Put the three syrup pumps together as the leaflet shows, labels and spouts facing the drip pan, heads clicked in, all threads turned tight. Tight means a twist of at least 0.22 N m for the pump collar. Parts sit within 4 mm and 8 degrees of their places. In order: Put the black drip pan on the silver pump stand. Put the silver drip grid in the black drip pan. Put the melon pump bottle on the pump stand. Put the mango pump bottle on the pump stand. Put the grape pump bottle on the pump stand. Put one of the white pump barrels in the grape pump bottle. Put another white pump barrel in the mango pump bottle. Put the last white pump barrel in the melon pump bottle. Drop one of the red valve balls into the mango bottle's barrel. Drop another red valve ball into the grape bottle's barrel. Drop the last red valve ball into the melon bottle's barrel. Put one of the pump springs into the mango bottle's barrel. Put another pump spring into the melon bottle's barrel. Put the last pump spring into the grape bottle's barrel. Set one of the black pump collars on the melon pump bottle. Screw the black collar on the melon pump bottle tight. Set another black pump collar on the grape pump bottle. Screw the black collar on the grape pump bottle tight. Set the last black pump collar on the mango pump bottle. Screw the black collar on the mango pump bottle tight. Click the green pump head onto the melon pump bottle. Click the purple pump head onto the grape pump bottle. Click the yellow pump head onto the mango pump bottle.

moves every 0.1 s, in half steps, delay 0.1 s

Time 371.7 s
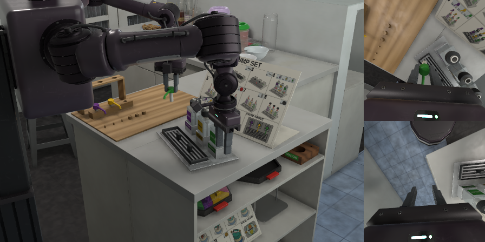C526 R528659532500600500459500591040e516557466 L489651629500600501593500462026e420557638

L578476412500544500500e589474450
L580474412498544500500e589482442
L580476412498544500500e587488434
L578476412500544500500
L578476412500542498500
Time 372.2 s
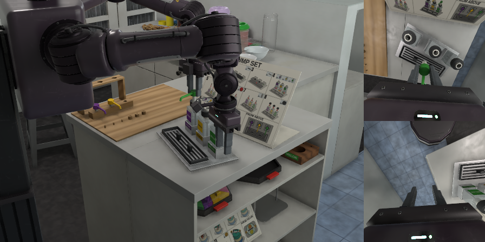C526 R528660532500600500459500591040e516557466 L511645605500600500569501428026e443552622

L574476417500540498500
L563480427500536500500
L547484443500528500500
L531490463500520500500
L514494482498510498500
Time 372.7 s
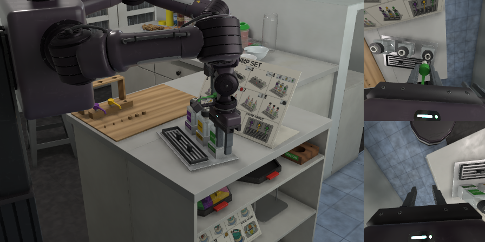C526 R528660531500600500459500591040e516557466 L528641587499600500544501410026e457551603

L502496494498504498500
hold
hold
hold
hold
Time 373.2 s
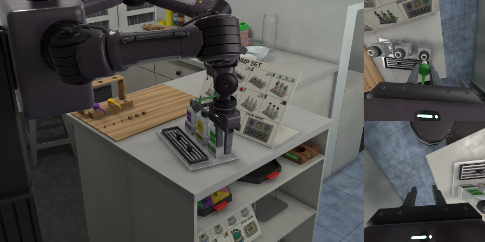C526 R528659532500600500459500591040e516557466 L528640586500600500543500409026e457551602

hold
hold
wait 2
L498504502502500502500
L498510504
L500520504
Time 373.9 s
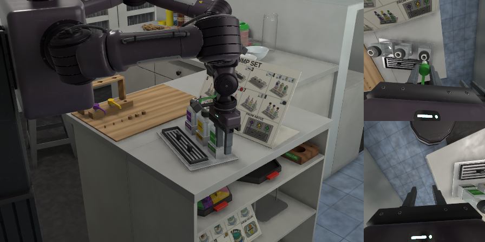C526 R528659531500600500459500591040e516557466 L529641587499600500542501409026e458552601

L502524506502500500500
L500524504
L498520502
L496518502500500500500
L494518500
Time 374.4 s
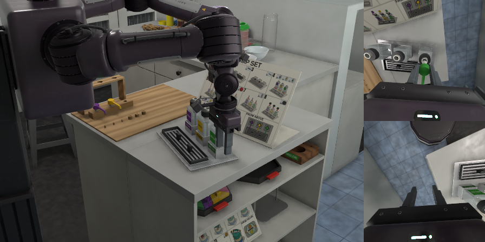C526 R528660531500600500459500591040e516557466 L530647588499600501543502410026e459556599

L494516500
L496514500
L496510500
L496506500
hold
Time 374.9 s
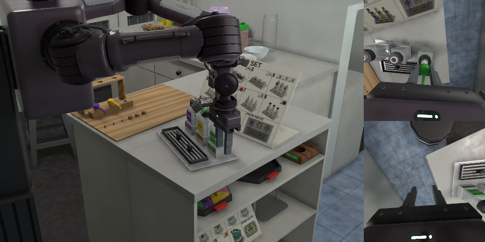C526 R528660531500600500459500591040e516557466 L529651587498600501543502410026e460558599

hold
hold
L496504502
L496510502
L496514500
L496518500
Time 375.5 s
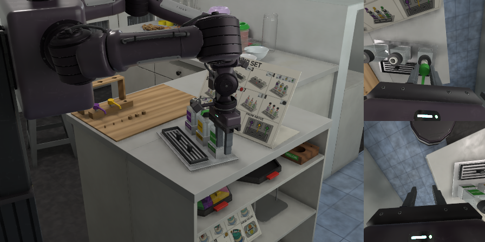C526 R528659531500600500459500591040e516557466 L530653588499600501543502410026e460559599

L496520500
L496520502
L496516502
L496512502
L496500500
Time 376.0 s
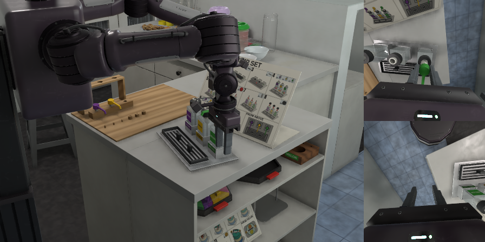C526 R528659531500600500459500591040e516557466 L530653588499600501543501410026e460559598

L494490500
L494482502
L494478502
L494484500
hold
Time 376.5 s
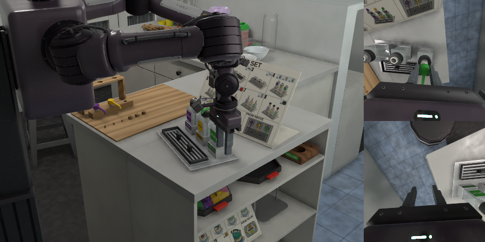C526 R528660531500600500459500591040e516557466 L530650588499600501543501410026e460557599

hold
hold
hold
hold
hold
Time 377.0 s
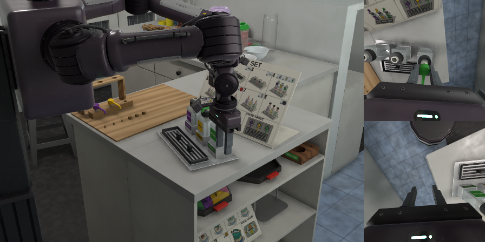C526 R528660531500600500459500591040e516557466 L530650588499600501543502410026e460557599

hold
L494502502
L494508502
L496510502
L496508502
L494504500
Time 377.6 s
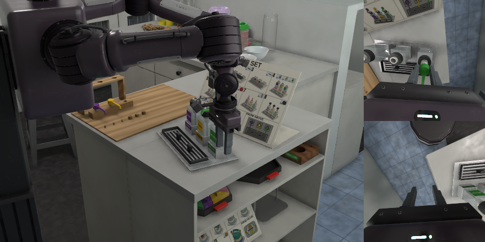C526 R528660531500600500459500591040e516557466 L530652588499600501543501410026e460558599

hold
hold
hold
L496498502502500500520
hold
hold
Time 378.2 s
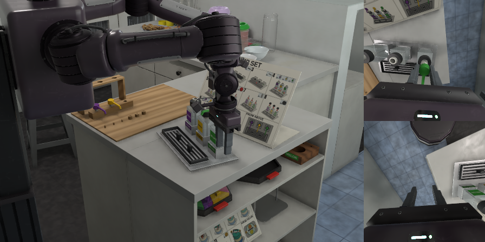C526 R528659531500600500459500591040e516557466 L530652588499600501543502410026e460558599

hold
hold
hold
L496494500
L496484500
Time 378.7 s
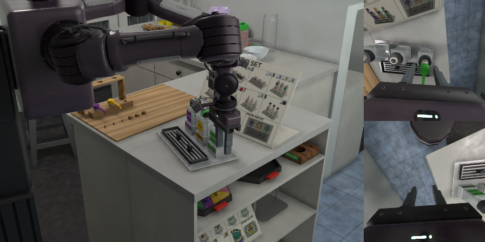C526 R528659531500600500459500591040e516557466 L530652588499600502543502410046e460558599

L494470500
L490458502
L478456506498504500500
L460464511498508500500e477464532
L438486523500514500500e463470553
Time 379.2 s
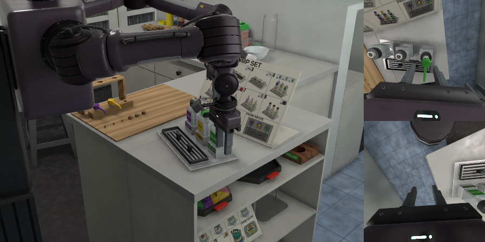C526 R528660531500600500459500591040e516557466 L526642589499600501540502408046e456551604

L413510530500518500500
L397530534498522500500
L391538536498524500500
L389542538498524500500
L389542536498524500500
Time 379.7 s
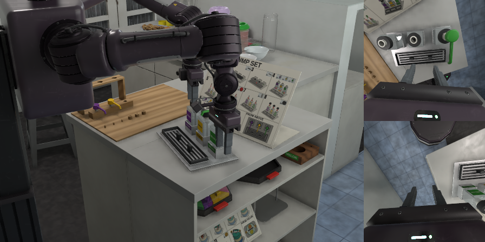C526 R528659532500600500459500591040e516557466 L499650598500600501520501402046e438549626

L397540534500522500500
L409534530500520500500
L428526523498516502500
L452516513498510502500
L474508507500506500500
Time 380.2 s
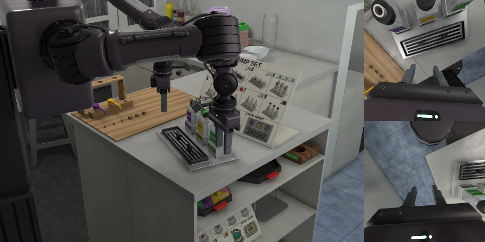C526 R528659532500600500459500591040e516557466 L478659606500600500504500400046e421552637

hold
hold
hold
hold
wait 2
L498500498
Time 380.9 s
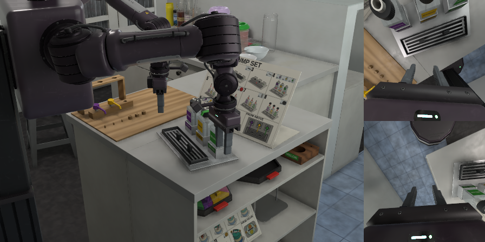C526 R528659532500600500459500591040e516557466 L477659606500600500502500400046e420552637

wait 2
L500498498
hold
B500499501
B501493510
B504483526
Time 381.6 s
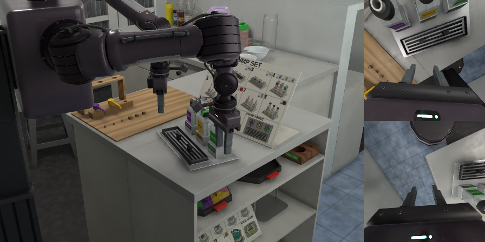C526 R528659532500600500458500591040e517557466 L476659606500600500503500400046e420552636

B508472544
B510464556
B511460561
B510461560
B509466553
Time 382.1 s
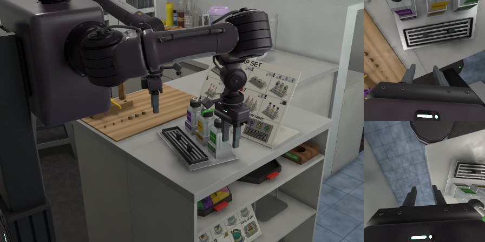C526 R536660543500600500441500580040e538557477 L470659605500600500523500403046e408552624

B507475539
B504486522
hold
hold
hold
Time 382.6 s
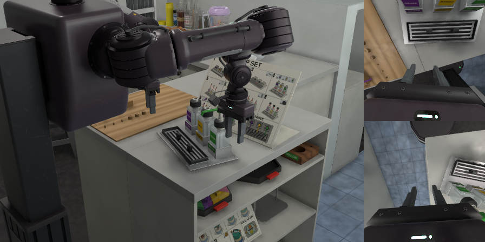C526 R537659548500600500434500575040e545557482 L467659605500600500531500405046e404552619

hold
hold
hold
hold
hold
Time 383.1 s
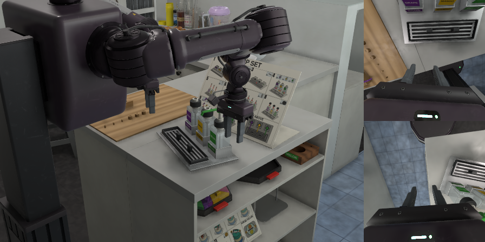C526 R537660548500600500434500576040e545557482 L467659605500600500531500405046e404552619

hold
L488500508500492500500
L478502520500480500500
L461504535500464498500e452526507
L443506551500450498500e430532507
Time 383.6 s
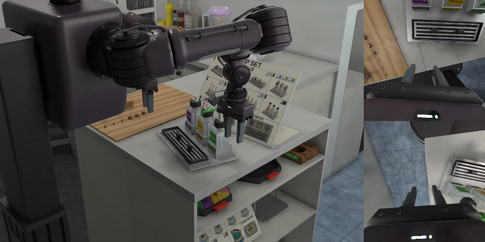C526 R537660548500600500434500576040e545557482 L463660610500600500545500411046e398554620

L427508567502438500500
L418508576502430500500
L416510578502426498500e418528488
L416510578502424498500e424532484
L416510578502424500500e438524485
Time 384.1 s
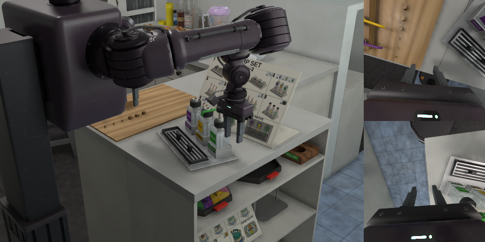C526 R537660548500600500434500575040e545558482 L441663631501600501590499457046e374562617

L416508578502426500500e454514485
L416510578502426500500e466512487
L416510578502426502500e474510489
L416508578502426502500e482508494
L420508574504426500500e488506494
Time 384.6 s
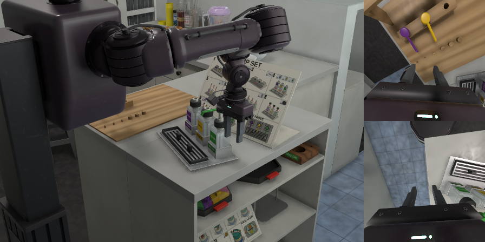C526 R537660549500600500434500575040e545557482 L418666653499600502596500527046e363565613

L427508567504434502500
L437506557502444502500
L455502539502460500500
L474500523502476500500
L488498510
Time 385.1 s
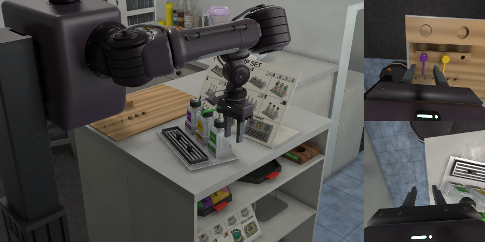C526 R537659549500600500434500575040e545557482 L403668667498600503574500568046e362567613

L496498500500496500500
hold
hold
L500498498
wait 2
L498508496
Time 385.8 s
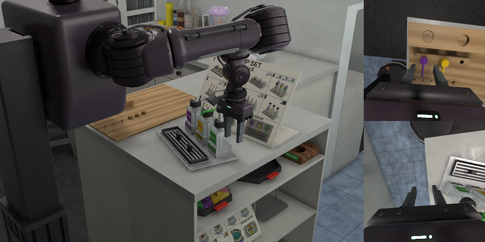C526 R537659549500600500434500576040e545557482 L403668668498600503572500569046e363567613

L496520498
L496538498500502502500
L496554498
L498554498
L500544498502500498500
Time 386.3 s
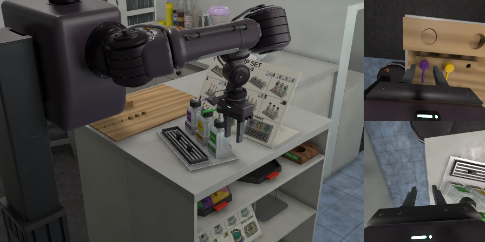C526 R537659549500600500434500576040e545557482 L402680668496600502573501568046e367570615

L500526496
L498510496
L498502498
L500502498
hold
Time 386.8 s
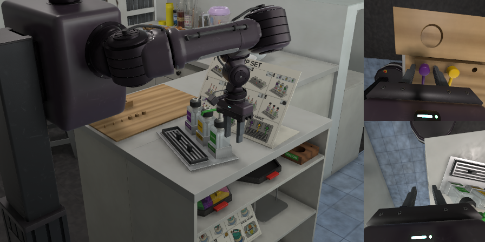C526 R537659548500600500434500576040e545557482 L402684668497600503573500568046e368571616

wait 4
L500496496
hold
L500496496
hold
hold
L500498496500500500460
L500498496500500500460
L500498496500500500460
hold
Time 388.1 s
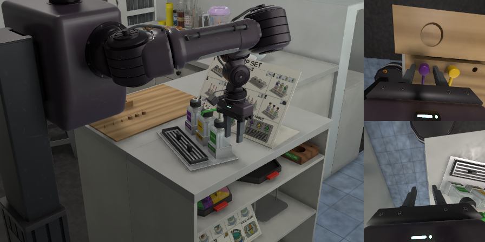C526 R537659549500600500434500576040e545557482 L402684668497600503573500568046e368571616

L500496498
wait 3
L500498496500500500468
hold
L500496496
L500490496
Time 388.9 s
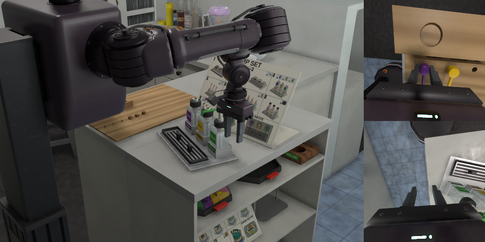C526 R537659549500600500434500575040e545557482 L402684668497600503573500568026e368571616

L500478496
L498462496
L502448496
Re498502508 L512440492500506500500e494478498
L526438489500514502500
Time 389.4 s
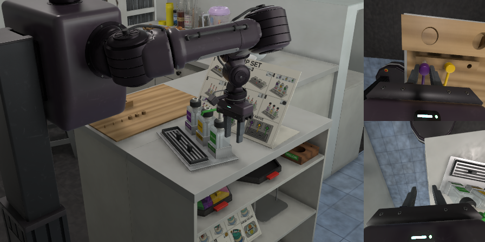C526 R537659549500600500434500576040e545557482 L403675668498600503574500568026e364568614

L548444481500526502500
L571454471500538500500
L589464466498546500500
L601470462498552500500
L605470460498554500500
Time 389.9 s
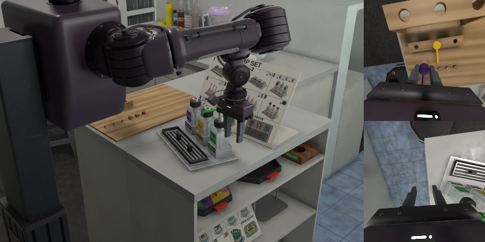C526 R537659549500600500434500576040e545557482 L421662661498600503592500540026e370564616

L605470460498554498500e564480517
L605470460498554498500
L603470458500554500500
L603470458500554500500
L603470460498556500500
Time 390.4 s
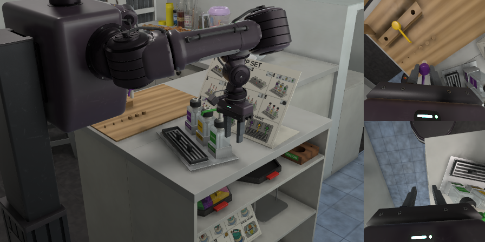C526 R537659549500600500434500575040e545558482 L449655651500600503599500489026e388559620

L605470460498556500500
L605472460500554500500
L603472460500554500500e598478486
L603470460500554500500
L603470460500554498500
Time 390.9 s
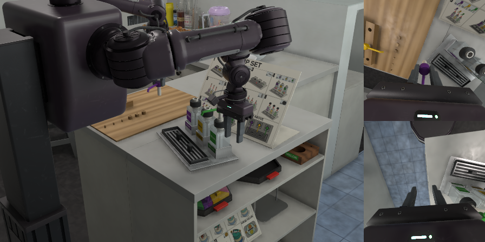C526 R537659549500600500434500575040e545557482 L478647641500600501580501440026e413553617

L599472460498552500500
L591474464500548500500
L577478470500542500500
L552484479500530500500
L530488485500518500500
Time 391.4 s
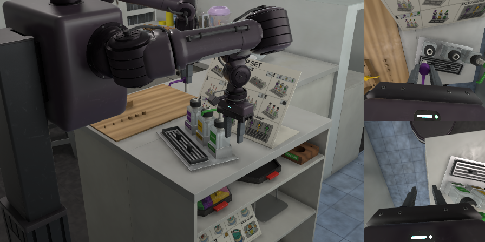C526 R537660548500600500434500575040e545557482 L503641631500600500546500411026e435551607

L510494492
L500498498
hold
hold
hold
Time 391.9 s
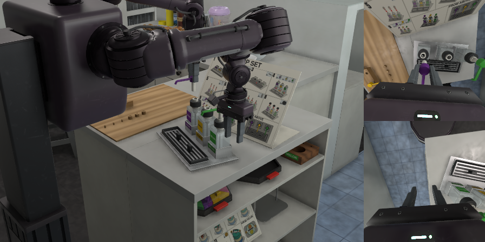C526 R537659548500600500434500576040e545557482 L506640630500600500542500409026e437551606

hold
L494500498
L492500500
hold
hold
hold
